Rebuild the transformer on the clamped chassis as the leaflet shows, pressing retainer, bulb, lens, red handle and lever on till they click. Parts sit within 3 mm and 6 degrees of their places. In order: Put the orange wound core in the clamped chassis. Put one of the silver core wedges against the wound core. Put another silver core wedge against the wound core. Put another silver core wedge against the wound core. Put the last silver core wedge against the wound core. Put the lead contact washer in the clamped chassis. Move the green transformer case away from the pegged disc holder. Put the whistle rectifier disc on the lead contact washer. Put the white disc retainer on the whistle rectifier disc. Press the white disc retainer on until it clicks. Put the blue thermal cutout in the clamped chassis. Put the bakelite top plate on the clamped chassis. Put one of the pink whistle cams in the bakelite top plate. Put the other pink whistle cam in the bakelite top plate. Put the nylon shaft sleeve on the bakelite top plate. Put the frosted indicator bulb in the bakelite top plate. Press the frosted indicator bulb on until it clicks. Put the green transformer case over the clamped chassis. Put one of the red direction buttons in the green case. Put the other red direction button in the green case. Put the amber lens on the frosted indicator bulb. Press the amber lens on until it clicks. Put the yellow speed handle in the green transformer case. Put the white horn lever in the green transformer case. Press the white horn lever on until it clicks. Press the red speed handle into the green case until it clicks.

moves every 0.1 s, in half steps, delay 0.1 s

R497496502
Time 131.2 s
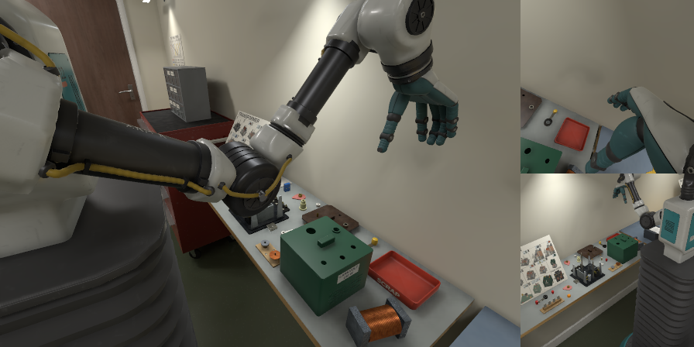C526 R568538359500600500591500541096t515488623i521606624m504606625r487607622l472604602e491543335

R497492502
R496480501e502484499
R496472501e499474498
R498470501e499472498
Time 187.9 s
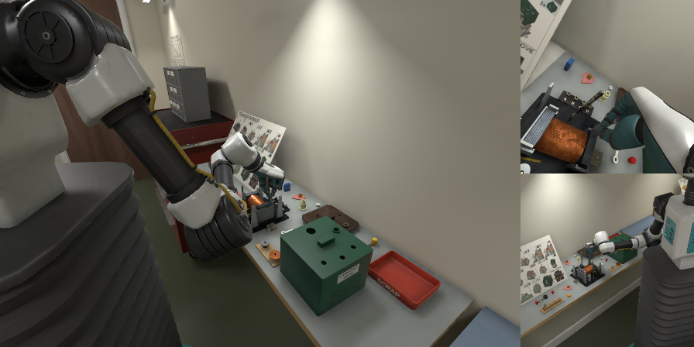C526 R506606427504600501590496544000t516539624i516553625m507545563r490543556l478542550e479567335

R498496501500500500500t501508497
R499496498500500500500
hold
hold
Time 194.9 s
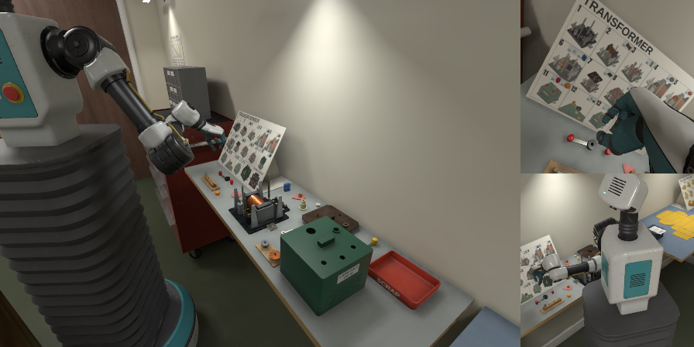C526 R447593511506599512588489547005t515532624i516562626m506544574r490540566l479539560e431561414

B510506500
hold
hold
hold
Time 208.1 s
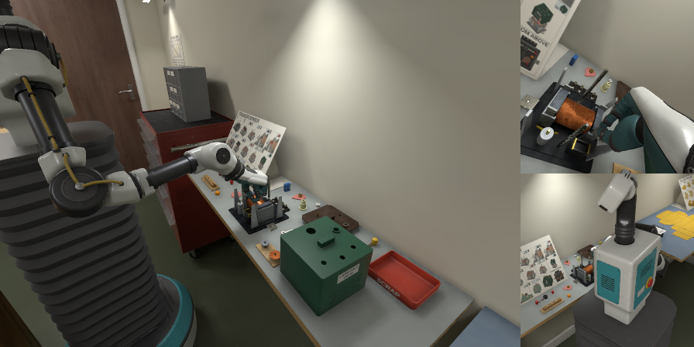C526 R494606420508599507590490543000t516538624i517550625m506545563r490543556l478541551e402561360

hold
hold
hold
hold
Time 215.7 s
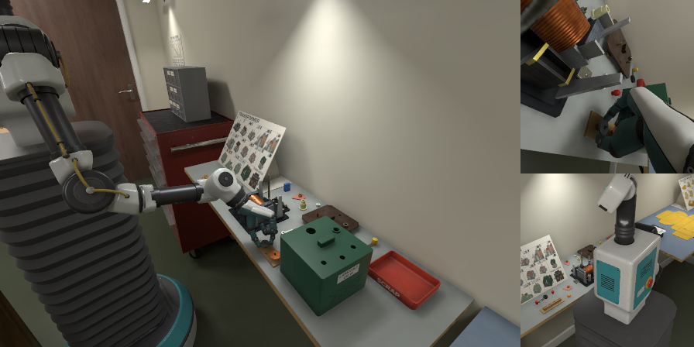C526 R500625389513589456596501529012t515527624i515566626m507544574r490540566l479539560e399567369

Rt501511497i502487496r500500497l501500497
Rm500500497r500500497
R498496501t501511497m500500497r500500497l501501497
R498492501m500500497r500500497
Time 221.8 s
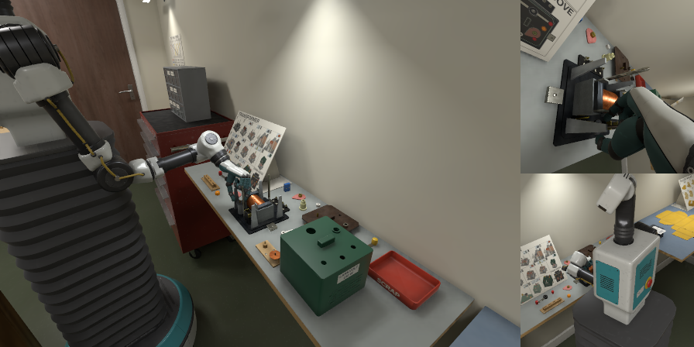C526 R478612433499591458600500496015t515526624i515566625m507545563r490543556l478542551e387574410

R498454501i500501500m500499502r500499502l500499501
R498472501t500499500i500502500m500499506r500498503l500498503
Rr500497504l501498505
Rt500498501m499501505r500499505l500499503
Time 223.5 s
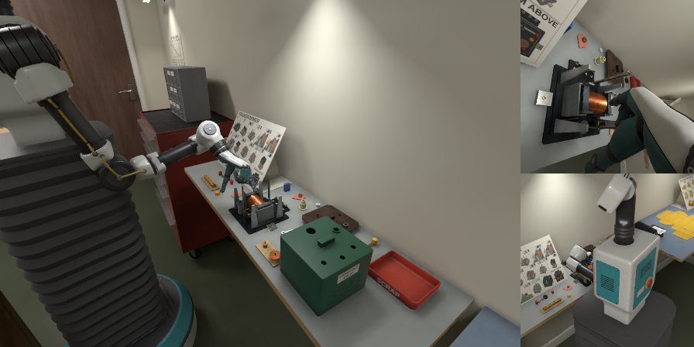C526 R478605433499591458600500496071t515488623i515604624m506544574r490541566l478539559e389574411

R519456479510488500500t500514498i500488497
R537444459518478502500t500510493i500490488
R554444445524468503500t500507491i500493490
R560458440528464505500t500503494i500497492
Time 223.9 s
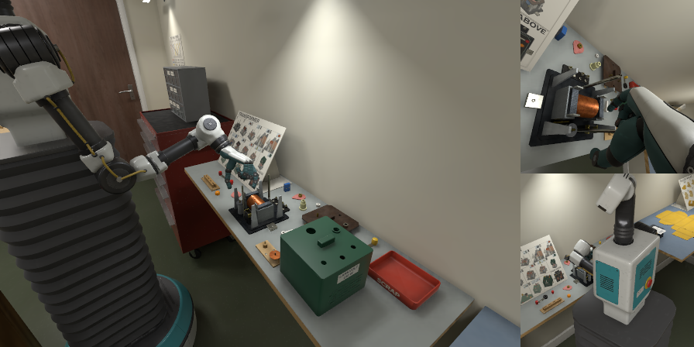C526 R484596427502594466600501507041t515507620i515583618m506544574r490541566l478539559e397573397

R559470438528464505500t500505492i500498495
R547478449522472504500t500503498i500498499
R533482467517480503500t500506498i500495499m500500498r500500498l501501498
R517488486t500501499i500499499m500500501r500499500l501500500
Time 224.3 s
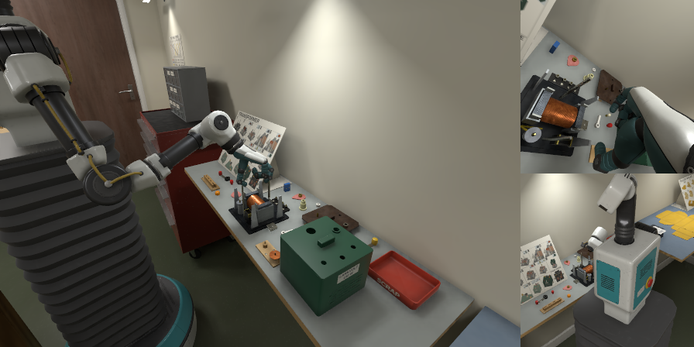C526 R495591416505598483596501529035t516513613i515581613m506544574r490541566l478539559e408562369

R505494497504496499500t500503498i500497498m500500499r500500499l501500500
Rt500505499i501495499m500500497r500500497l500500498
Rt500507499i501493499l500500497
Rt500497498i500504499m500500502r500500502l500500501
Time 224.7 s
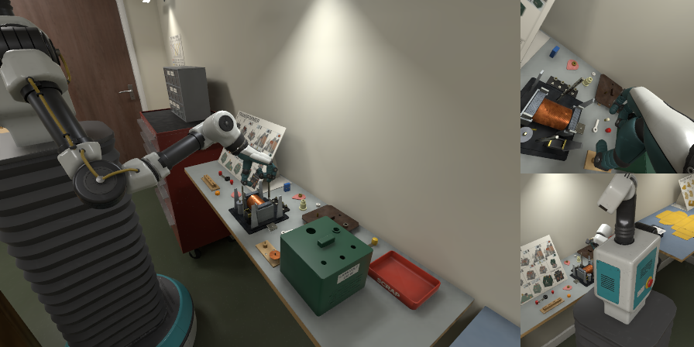C526 R497591416505599486595500532027t515518611i516575611m506544571r490540563l479539557e409561366

Rr500500502l500500502 B500498500
Ri499506500r500500502 B499493500
Rr500500501l500500501 B498486500
B496479500
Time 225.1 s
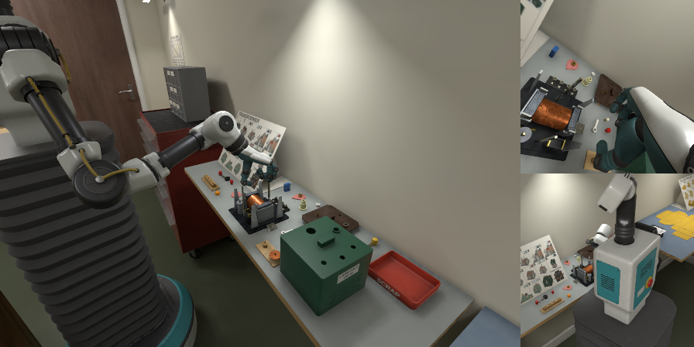C526 R498590415505599486595500532033t515514609i515580610m506544574r490540565l479539559e411560364

B495472500
B495466500
B494461500
B493457500
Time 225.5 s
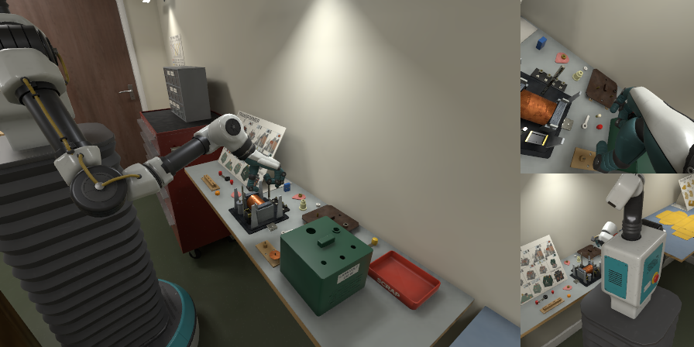C526 R504591403505599486595500532033t516514609i515580610m506544574r490540566l479539559e418560352

B493456501
B493454501
B493456500
B493457500
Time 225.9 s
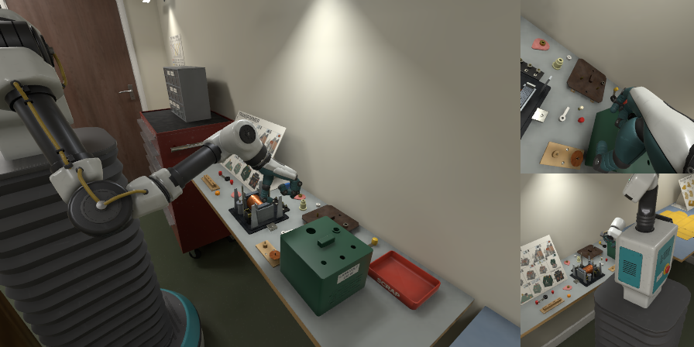C526 R514591388505599486595500532033t515514609i515580610m506544574r490540566l479539559e428561336

B494460500
B495465500
B496471500
B496477500
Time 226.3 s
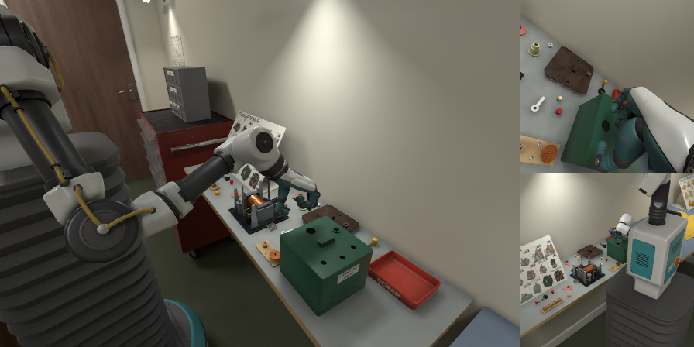C526 R522591375505599487595500532033t515514609i515580610m506544574r490540566l479539559e435561326

B497484500
hold
hold
hold
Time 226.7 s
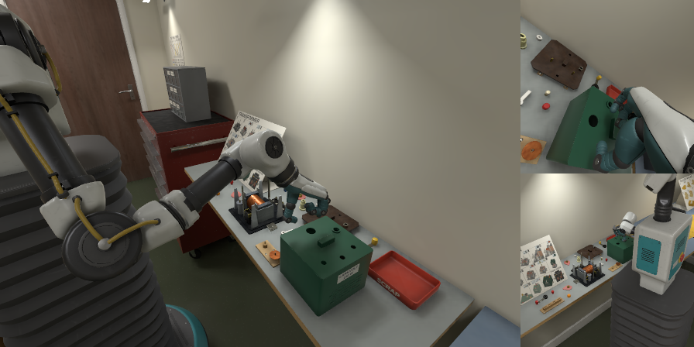C526 R526591369505599487595500532033t515514609i515580610m506544574r490540566l479539559e438561320

hold
hold
hold
hold
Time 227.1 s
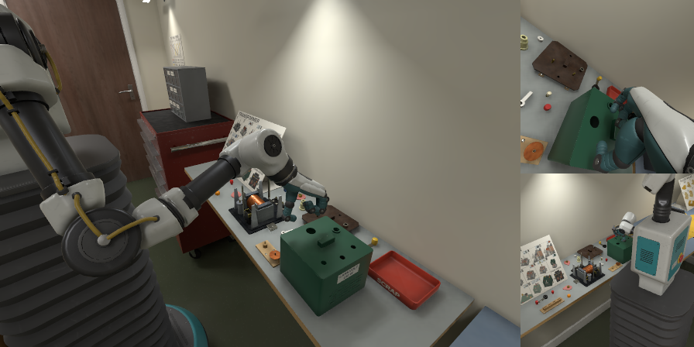C526 R526591370505599486595500532033t515514609i515580610m506544574r490540566l479539559e438561320

hold
hold
R507500493504496502500
R521504481508488504500
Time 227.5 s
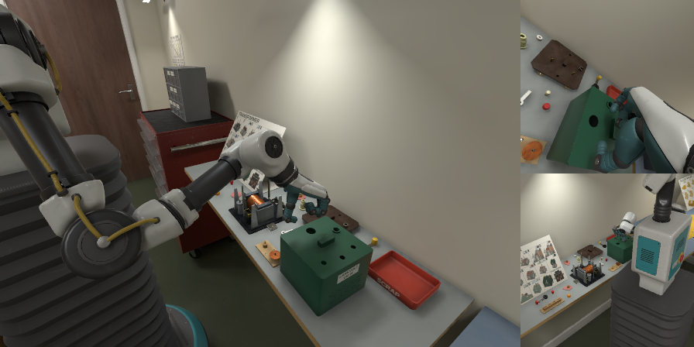C526 R526591369505599486595500532033t515514609i515580610m506544574r490540566l479539559e438561320

R538512463513480505500
R548514454517474507500
R543512457517478507500
R531504471513484505500
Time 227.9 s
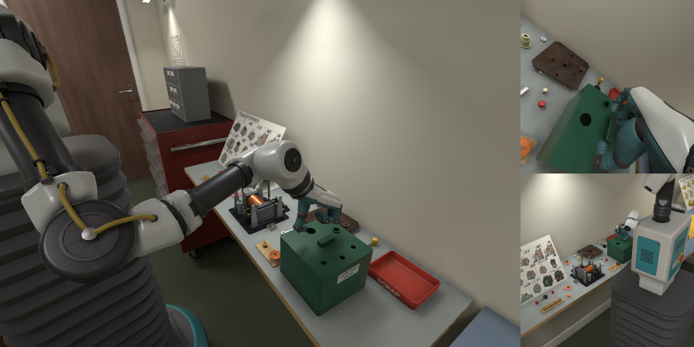C526 R534594362501600496589501546033t515514609i515580610m506544574r490540566l479539559e445548307

R514502488
R503496498
hold
hold
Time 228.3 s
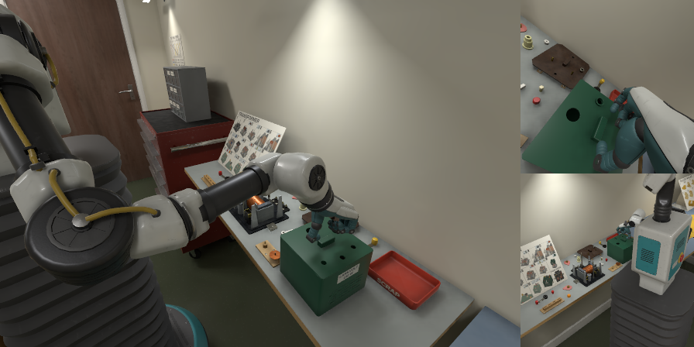C526 R537595360500600501586500550033t515514609i515580610m506544574r490540566l479539559e447545306

hold
R498506501
R498514501
R497526502
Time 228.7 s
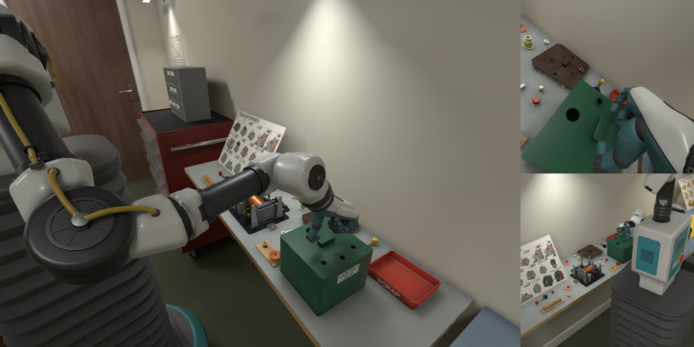C526 R537596360500600501586500550033t515514609i515580610m506544574r490540566l479539559e446546307

R498530501t501504497i501495497
R500526503t501505497
R500516503i501496498
Rt500505500i500495500
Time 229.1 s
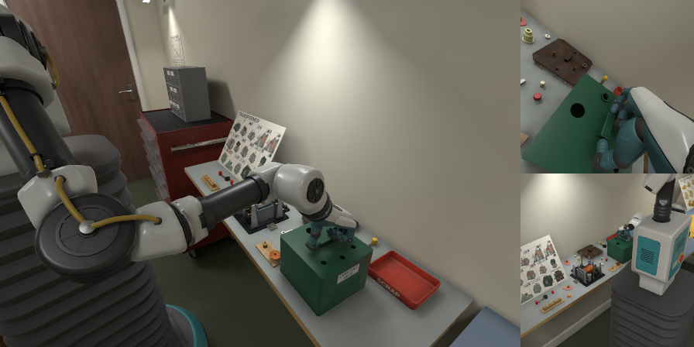C526 R537601360500600501586500550027t516517607i516576607m506544574r490540566l479539559e445550310

Rt499500500i501495500
R498498501t500502500i500498500
Rt501507498i501494497m500500498r500500498l500500498
Rt501513497i502489496m500500497r500500497l501500497
Rt501515496i502487495m500500497
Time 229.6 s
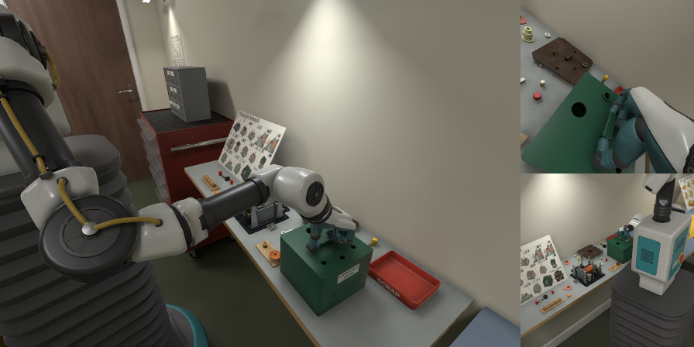C526 R537602360500600501587500550024t516519606i517573607m506544573r490540565l479539558e445550310

Ri502486495m500500497r500500497l501501497
Rm500500497r500500497
Rm500500497r500500497l500500498
Rm500500497r500500497l500500498
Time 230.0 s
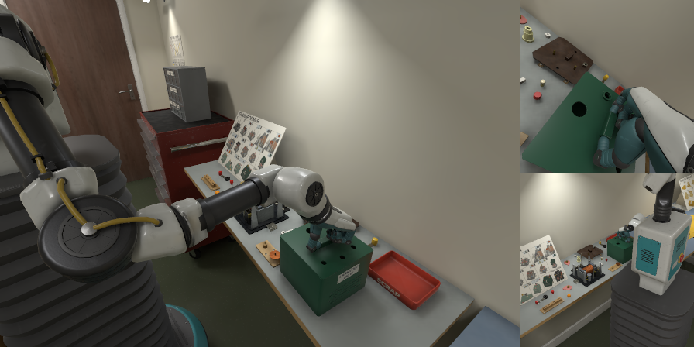C526 R536602360500600501586500550024t516520607i516574607m506544569r491540561l479540555e445550310

R498490501
R498480501m500500497r500501498l500501498
R500462503
R500450503m500500497r499501498
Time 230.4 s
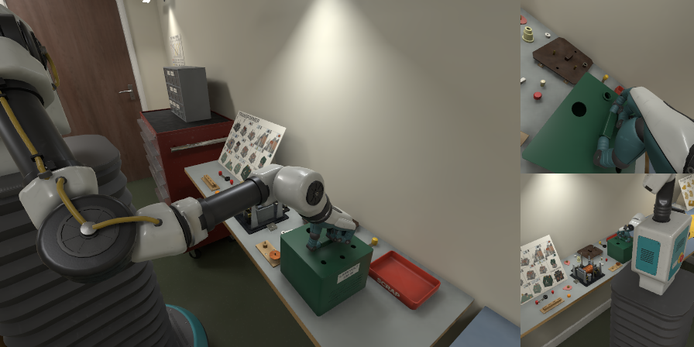C526 R536601360499600501587500550024t517520607i516574608m506544566r491540558l479540553e445549309

R498452501
R496464501m500501498r499501499l500501499
R497478502
hold
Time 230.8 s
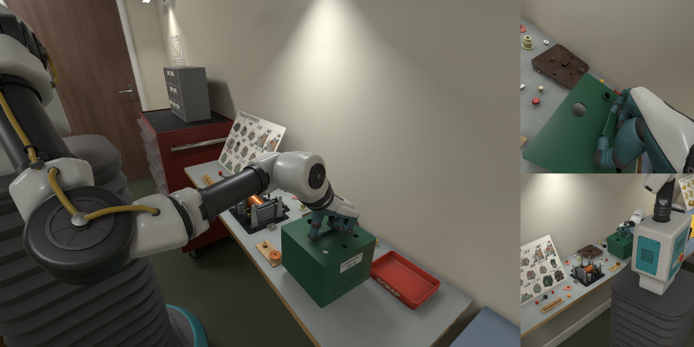C526 R536594360500600501587500550024t517520607i516574608m506544563r490541557l478541552e447544305

Rr500502499
hold
hold
hold
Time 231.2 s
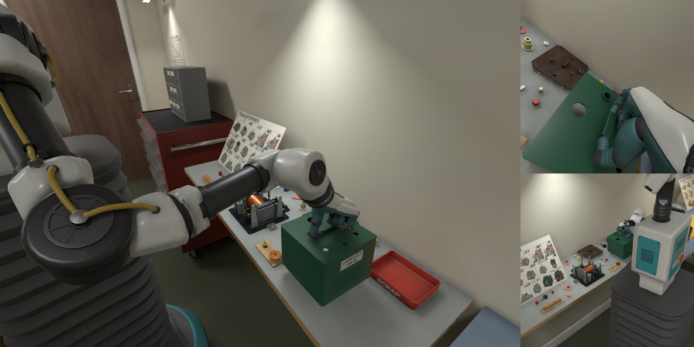C526 R537593360500600500587500550024t517520607i516574608m506545562r490543556l478542551e447544305

hold
R498492501
hold
hold
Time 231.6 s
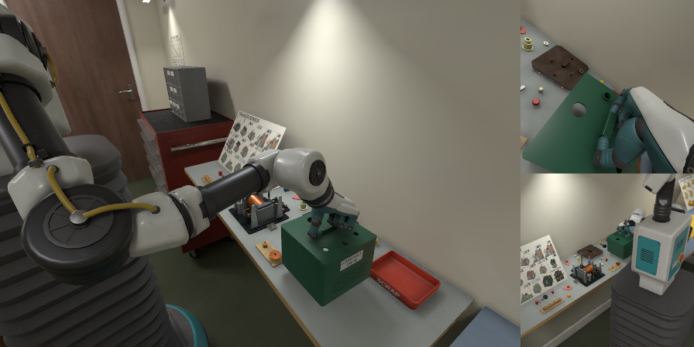C526 R537593360500600501587500550024t517520607i516574608m506545562r490543556l478542551e447544305

hold
R497494500500504500500
R496494498502510499500
R497494495502520499500
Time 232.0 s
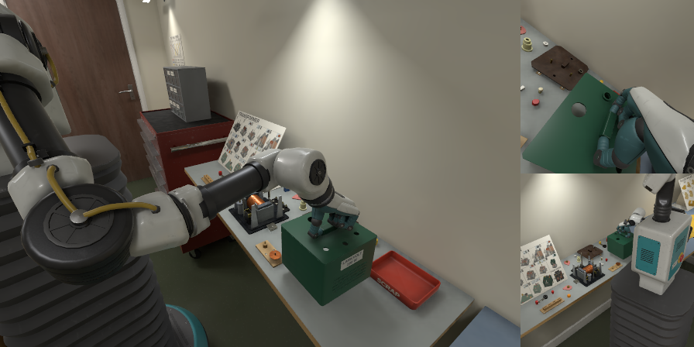C526 R537592360500600501587500549024t517520607i516574608m506545562r490543556l478542551e447544305

R497494492500526500500
R497496492500532500500
R497496492500534500500
R497496492503536500500
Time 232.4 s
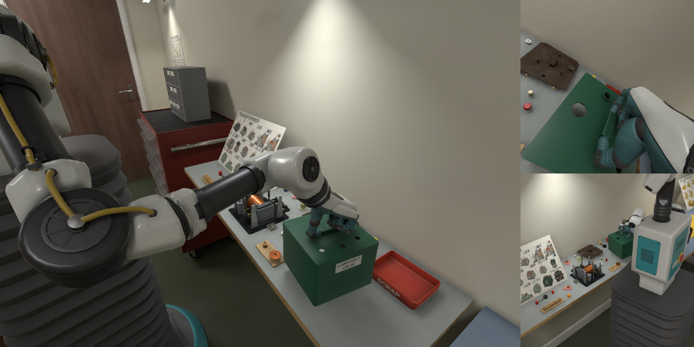C526 R537593358500600501595499531024t517520607i516574608m506545562r490543556l478542551e445546306

R499494491503536500500
R499494491500536500500
R497494492500534500500
R497496492500534500500
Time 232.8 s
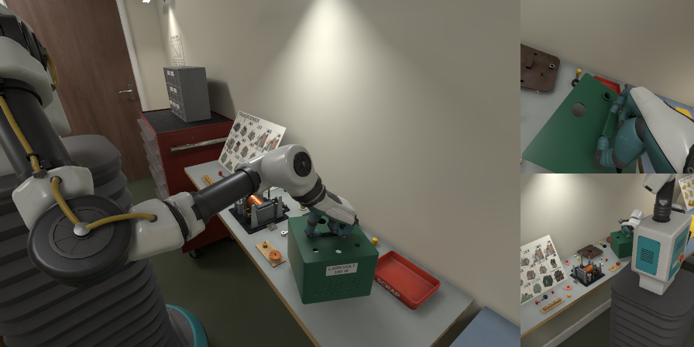C526 R537593356500600503600499510024t517520607i516574608m506545562r490543556l478542551e444549308

R496496491500534500500
R497496492500536500500
R497494492500536500500
R497496492502534499500
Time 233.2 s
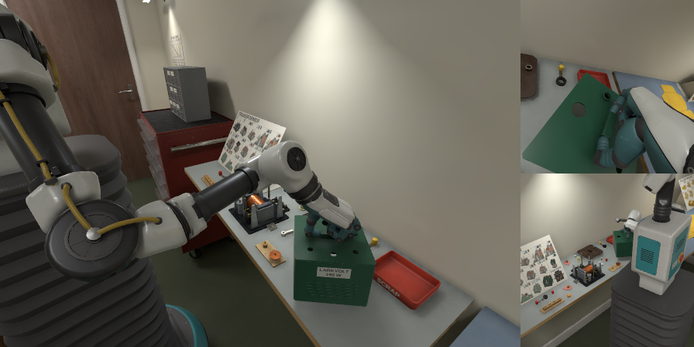C526 R536593354501600503599499485024t516520607i516574608m506545562r490543556l478542551e443553313

R496496491502534499500
R496496491500534500500
R497494492500536500500
R497494492500536500500
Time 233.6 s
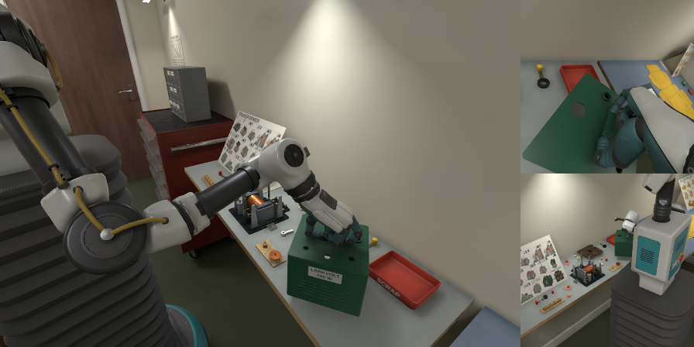C526 R536593352502600504592500461024t517520607i516574608m506545562r490543556l478542551e443557319

R497496492500536500500
R499496491499534498500
R501498492499534498500
R509504491502534499500
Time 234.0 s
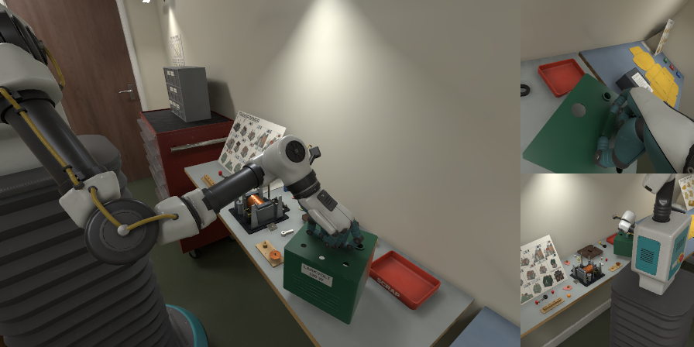C526 R536593350503600503580499440024t517520607i516574608m506545562r490543556l478542551e444559326

R516512491502534499500
R522516489500534500500
R521518492499532498500
R517512493499524498500
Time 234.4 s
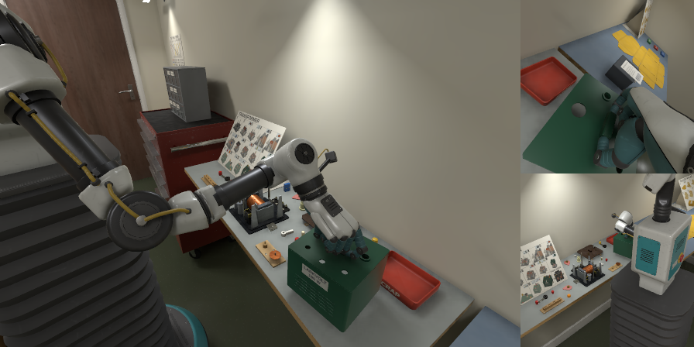C526 R540597348504600503561500421024t516520607i516574608m506545562r490543556l478542551e448560337

R509506496499516498500
R503498498
hold
hold
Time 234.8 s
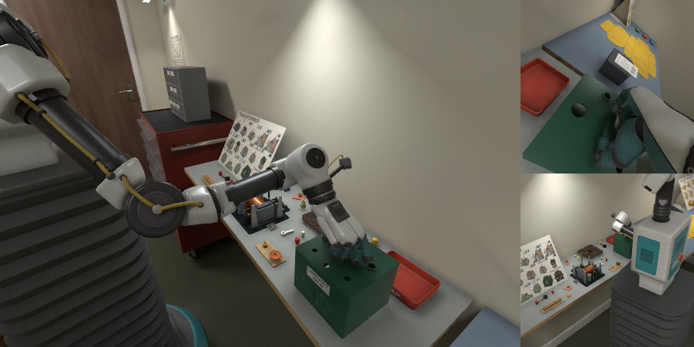C526 R543599347505600502553499415024t516520607i516574608m506545562r490543556l478542551e450559341

hold
R497496500502500499500
R497500500
R497504500503502500500
R496506501
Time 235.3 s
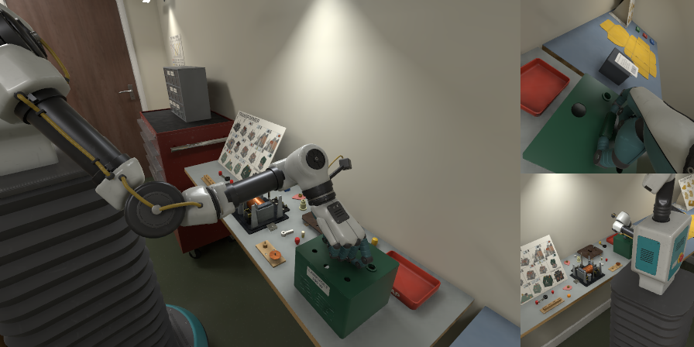C526 R543600347506600503553499415024t516520607i516574608m506545562r490543556l478542551e450559340

R497506502
R497504500
R497500500
hold
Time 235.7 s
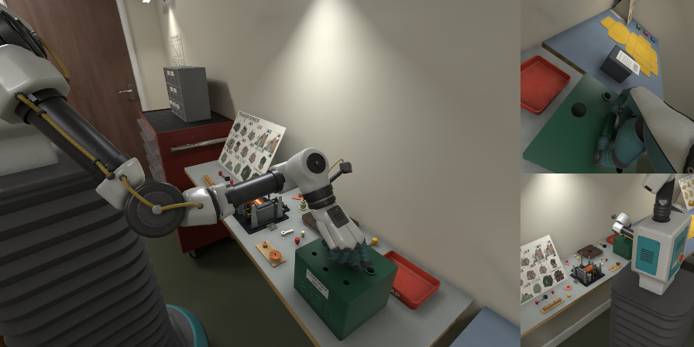C526 R543602347505600503552500415024t516520607i516574608m506545562r490543556l478542551e450559341

hold
R497496500t500509497i501491497
R497492500t500502500i500498500
Rt500498500i500502500
R498490501t498496500i499504500
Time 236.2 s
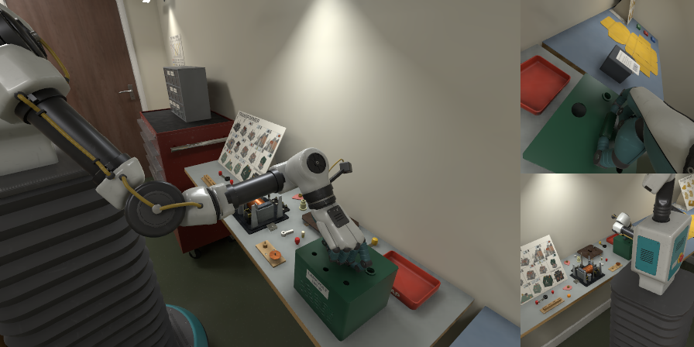C526 R543602347505600503552500415026t516519607i516575608m506545562r490543556l478542551e450559341

R498486501t498494502i499506502m500500502r500499501l500499501
R497480502499498498500t499495502i499504502m500499506r500499502l500500503
R485472510500492500500t501498501m500498507r500498506l500499503
R471464521500484500500t501500500m500499507r500499504l501498505
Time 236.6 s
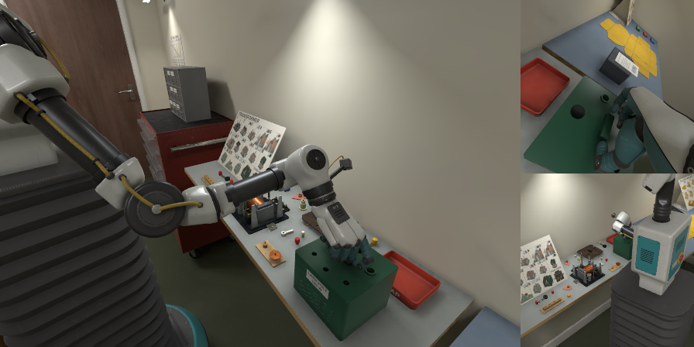C526 R542599348505600503554500416034t515513609i515580610m506543568r490542559l478541553e449559340

R449466539498472501500m500500505r500497504l501498504
R431474554497462502500t501505498i501495498m500501504r500499505l501499505
R417490566498458504500t500503500i500497500l500500503
R411504568500458503500t500507499i501493499m500500499r500501500l500501500
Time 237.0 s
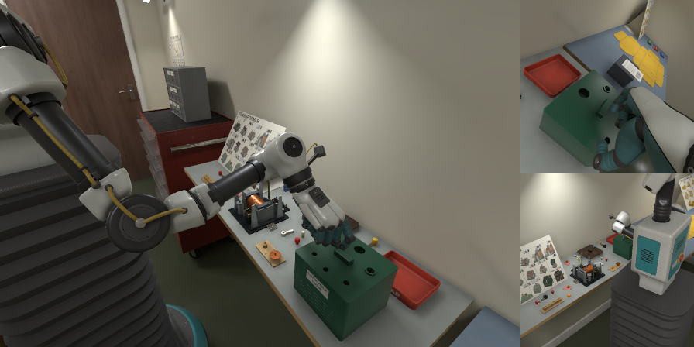C526 R530594357504600503572499430029t516517608i516577609m506544574r490540565l479539559e441564335

R412520570500458503500t500501500i500501500m500500501r500500501l500500501
R422532563497462502500t500504499i500497498m500500499r500500499l501500499
R437554552497464502500t500500499i500500499m500500501r500500502l500499501
R448576544498464501500i500500499r500500501
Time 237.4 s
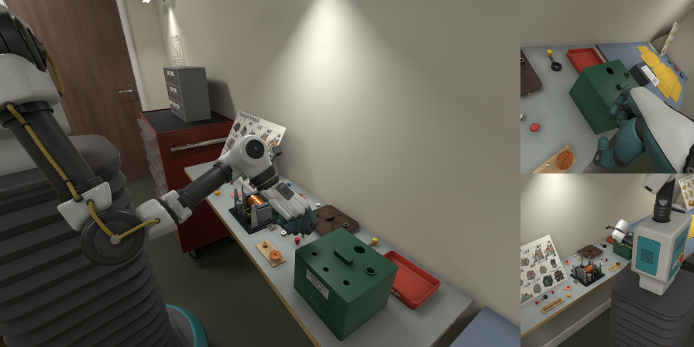C526 R515599369502600502587499450024t516520607i516574608m506544573r490540565l479539559e429570337

R461588535498466501500l500500501
R470588531498468501500
R479570522498476501500
R484546516500484500500
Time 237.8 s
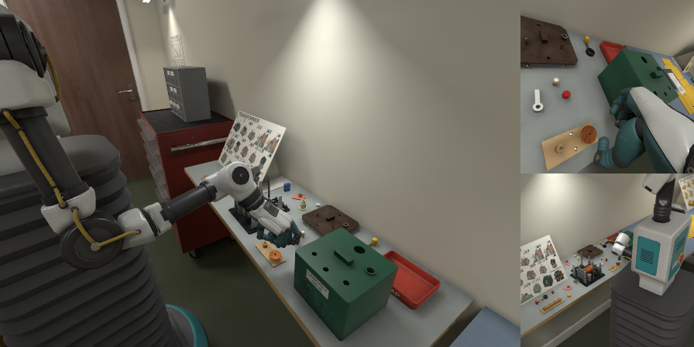C526 R508616376500600500596500472025t516519607i516575607m506544574r490540566l478539560e417575340

R493520507
R497506502
hold
R498498501500500500500
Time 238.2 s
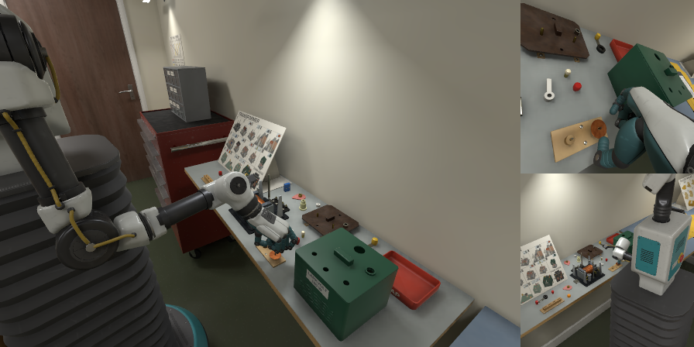C526 R506621377500600500597500476025t516519607i516575607m506544574r490540566l479539560e414575340

hold
R498500501
R500508500
R500518497
R500528497
R500530500t501504499i501495500
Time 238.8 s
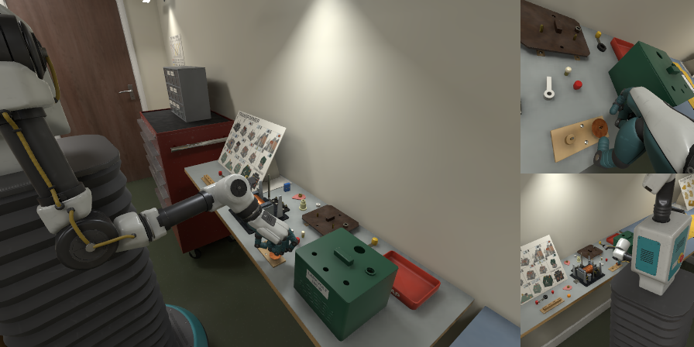C526 R507624376500600500597500476025t516519607i516575607m506544574r490540566l479539560e413575340

R498524501
R498512501t501504500i501495500
Ri500495500
Ri500495500
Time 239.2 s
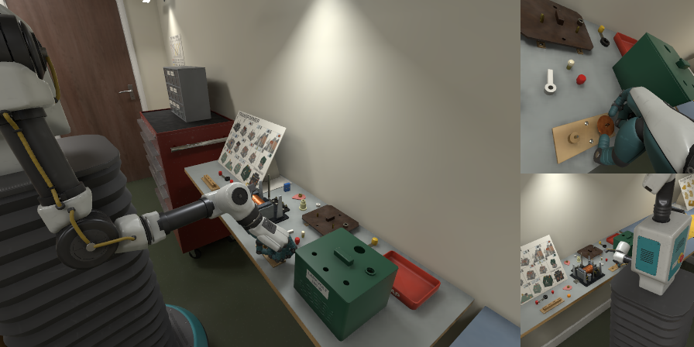C526 R507629376500600500597500476018t517523606i517570607m506544574r490540566l479539560e413575341

Rt500498500i499500500
Rt500501499i501499499m500500499r500500499l500500499
Rt500503499i501498499m500500497r500500497l501500497
Rt500504499i501496499
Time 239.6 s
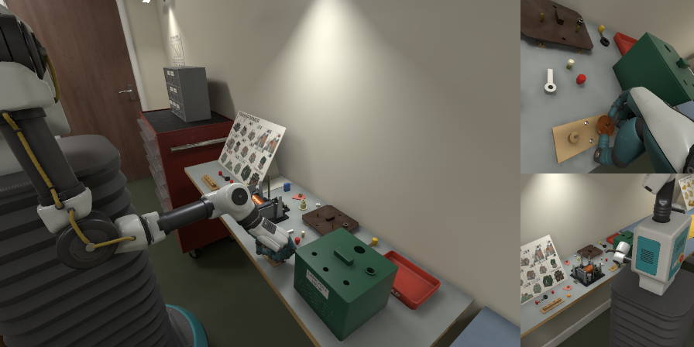C526 R507628376500600500597500476018t517523606i517568607m506544574r490540566l478539560e413575341

R500498503i500496499m500500497r500500497l501501497
R500496503i500496499m500500497r500500497
R500492503t500503499m500500497r500500497l500500498
R500486503m500500497r500500497l500500498
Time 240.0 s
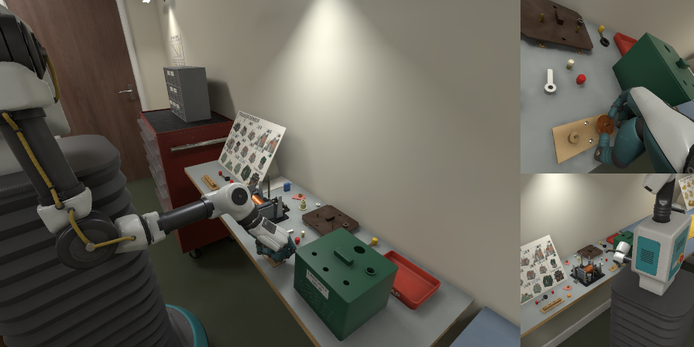C526 R507628376500600500597500476016t517525606i517568607m506544569r490540561l479540556e413575341

R498476501m500500497l500500498
R498474501
R498478501m500501498r500501499l500501498
R500488503
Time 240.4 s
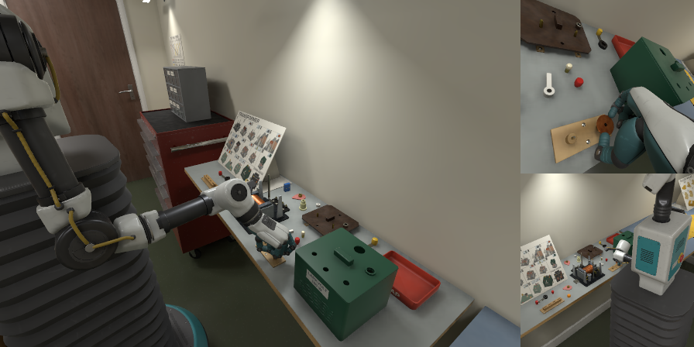C526 R507625376500600500597500476016t517525606i517568608m506544566r490540559l479540554e413575340

hold
Rr500501499
hold
R498496501
R500494500
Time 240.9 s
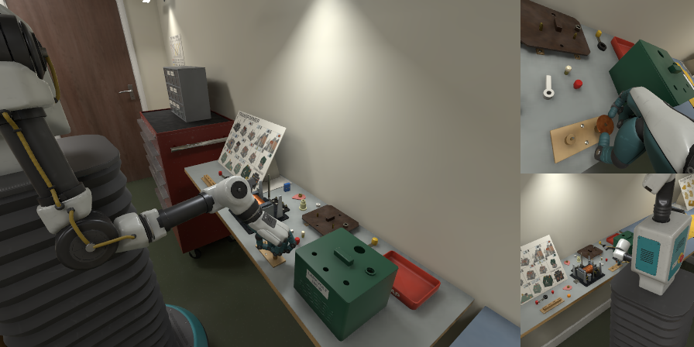C526 R507624376500600500597500476016t517525606i517568608m506545565r490541558l478541552e414575340

R502480496494498502500
R506460491487498502500
R511426485476498505500
R517400478466500507500
